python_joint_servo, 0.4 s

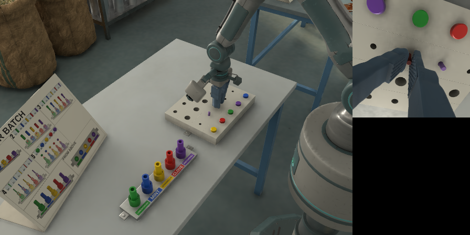R joints 15 40 116 1 24 -1, 496 -122 55, 0 1 -100, 26 97 1, 6. Torso joints 269. Base. Camera 220 849 929, 31 -66 -68, -92 -39 -4
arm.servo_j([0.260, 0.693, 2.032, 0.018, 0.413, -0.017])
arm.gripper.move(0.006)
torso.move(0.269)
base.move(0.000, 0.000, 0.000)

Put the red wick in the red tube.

arm.servo_j([0.186, 0.575, 2.038, 0.010, 0.524, 0.065])
arm.gripper.move(0.004)
